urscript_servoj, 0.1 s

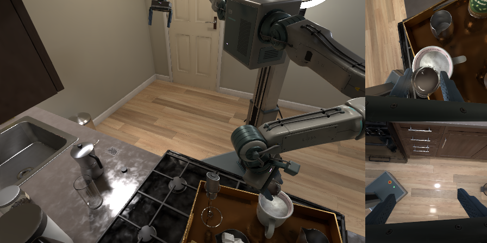R joints 12 106 125 -65 66 -21, 443 -387 462, 31 30 -90, 79 -61 7, 110. L joints -10 82 101 74 -110 -54, 344 640 224, -44 19 -88, 82 47 -32, 48. Torso joints 940. Camera 670 885 761, -20 -75 -63, -96 29 -5
servoj([0.2173, 1.8450, 2.1840, -1.1339, 1.1532, -0.3621]) # right
rq_move(0) # right
servoj([-0.1688, 1.4300, 1.7555, 1.2913, -1.9175, -0.9447]) # left
rq_move(144) # left
set_torso([0.940])

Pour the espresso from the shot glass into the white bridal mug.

servoj([0.2177, 1.8444, 2.1840, -1.1344, 1.1540, -0.3617]) # right
servoj([-0.1475, 1.4215, 1.6697, 1.4006, -1.9138, -1.0179]) # left
rq_move(166) # left
